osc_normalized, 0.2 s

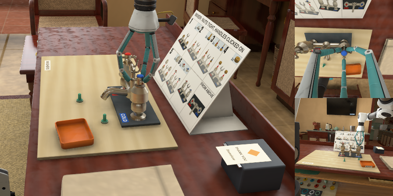R 651 -378 154, 0 0 -100, -57 -82 0, 33, tips 0 -14 199, 14 8 200, -33 19 200. Base. Camera 297 -1375 626, 31 83 -45, 94 -33 6

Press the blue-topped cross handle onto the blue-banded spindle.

[-0.001, -0.005, 0.006, 0.000, 0.000, 0.000, 0.53, 0.000, -0.044, 0.001, 0.041, 0.021, -0.004, -0.036, 0.020, 0.001, 0.000, 0.000, 0.000]
